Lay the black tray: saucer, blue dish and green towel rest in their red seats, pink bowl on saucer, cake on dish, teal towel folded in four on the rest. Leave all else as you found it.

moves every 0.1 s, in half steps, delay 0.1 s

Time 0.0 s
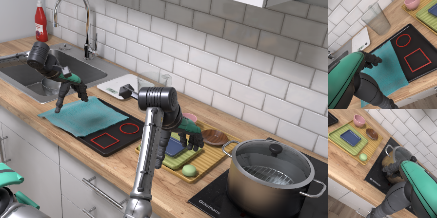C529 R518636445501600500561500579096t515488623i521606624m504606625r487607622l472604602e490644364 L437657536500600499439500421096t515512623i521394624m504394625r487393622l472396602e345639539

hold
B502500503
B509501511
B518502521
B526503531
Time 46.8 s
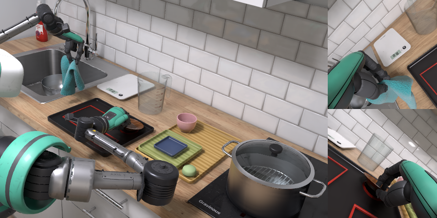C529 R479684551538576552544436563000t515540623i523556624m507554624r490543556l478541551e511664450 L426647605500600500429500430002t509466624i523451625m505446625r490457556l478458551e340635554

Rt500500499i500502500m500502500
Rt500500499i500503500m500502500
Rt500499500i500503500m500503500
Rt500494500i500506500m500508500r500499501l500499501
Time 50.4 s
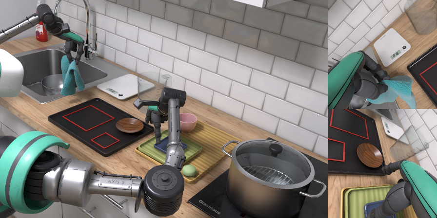C529 R509676532500600505464495593096t515488623i524606624m506606625r490540566l479539560e513651429 L426647605500600500429500430002t509466624i523451625m505446625r490457556l478458551e340635554

R535496481496460498500
R534498482496460498500
R535494484497460499500
R535496484497462499500
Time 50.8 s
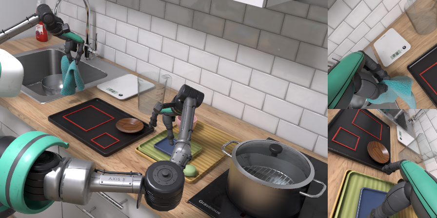C529 R516675529500600503439497580096t515488623i524606624m506606625r490540566l479539560e513651433 L426647605500600500429500430002t509466624i523451625m505446625r490457556l478458551e340635554

R533496485496462498500
R527498486496468498500
R519498489496476498500
R514498493497486499500
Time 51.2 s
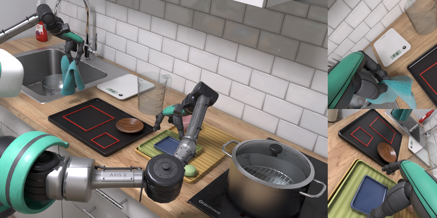C529 R522674526500600501423500564096t515488623i524606624m506606625r490540566l479539560e513651440 L426647605500600500429500430002t509466624i523451625m505446625r490457556l478458551e340635554

hold
R502500499499498498500
R499500498
hold
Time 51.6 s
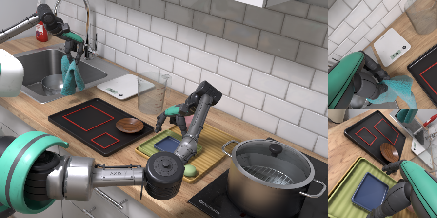C529 R523674525501600500421501562096t515488623i524606624m506606625r490540566l479539560e513651441 L426647605500600500429500430002t509466624i523451625m505446625r490457556l478458551e340635554

hold
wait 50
R500516500
R498532501
R500540500
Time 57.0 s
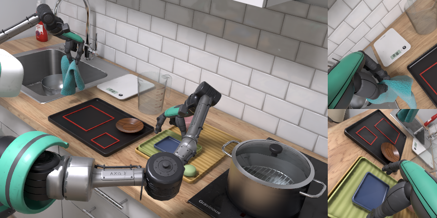C529 R523677525501600500421501562096t515488623i524606624m506606625r490540566l479539560e513652440 L426647605500600500429500430002t509466624i523451625m505446625r490457556l478458551e340635554

R500536500
R500532500
R500528500
R500516500
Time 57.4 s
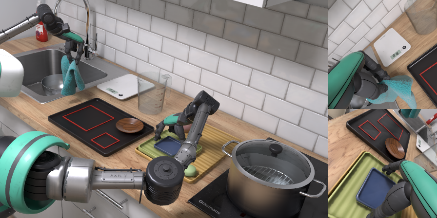C529 R523684526501600500421501562096t515488623i524606624m506606625r490540566l479539560e513654439 L426647605500600500429500430002t509466624i523451625m505446625r490457556l478458551e340635554

hold
hold
Rt500507501i500495501m500497500
Rt500513501i500489501m500492500
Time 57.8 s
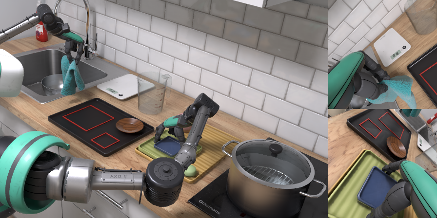C529 R523685526501600500421501562096t515489623i524605625m506606625r490540566l479539560e513654439 L426647605500600500429500430002t509466624i523451625m505446625r490457556l478458551e340635554

Rt500511501i500486501m500488500
Ri500495500m500488500
Rt500504501i500500501m500501500
Rt500509501i500499501m500502500r500500499l500500498
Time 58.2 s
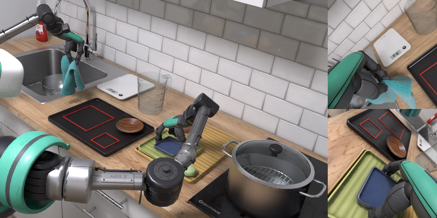C529 R523685526501600500421501562086t515497624i524598626m506598625r490540566l479539560e513654439 L426647605500600500429500430002t509466624i523451625m505446625r490457556l478458551e340635554

Rt500512502i500496501m500501501r500500497l501500497
Rt500510501m500497500
Ri499493501m500495500r500500497l501501497
Rt501508501r500500497
Rl500500498
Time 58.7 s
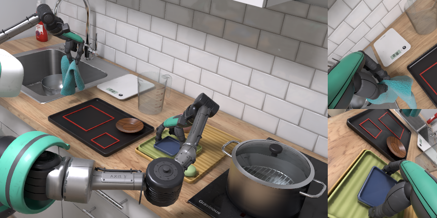C529 R523685526501600500421501562084t515499625i524598625m506598625r490540562l479540556e513654439 L426647605500600500429500430002t509466624i523451625m505446625r490457556l478458551e340635554

Rt501509501m500497500r500500497l500500498
R499496498
R497480499r500501497l500501498
R493460500
